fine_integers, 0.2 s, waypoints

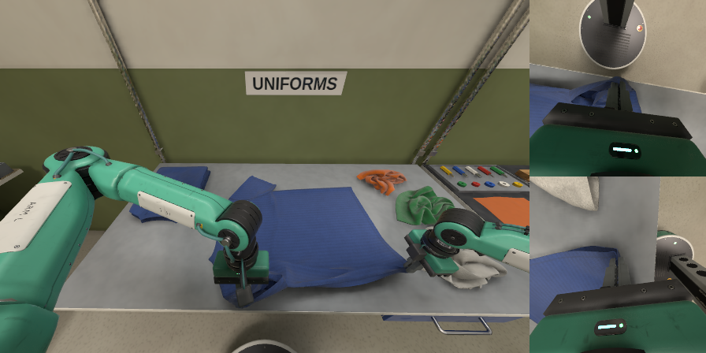R 374 -446 878, 0 0 -100, -100 0 0, 3. L 275 46 960, -27 0 -96, 0 100 0, 2. Base. Head 0 40. Camera 139 -2 1439, 77 0 -64, 0 -100 0
37367,-44586,87801,-22254,22171,98,311,27545,4643,96007,6,-28631,-57,195,0,0,0,5,6968

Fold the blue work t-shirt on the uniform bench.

36105,-44576,86705,-22255,22169,104,189,25132,4650,94086,9,-28018,-68,0,11,2,2,3,6970
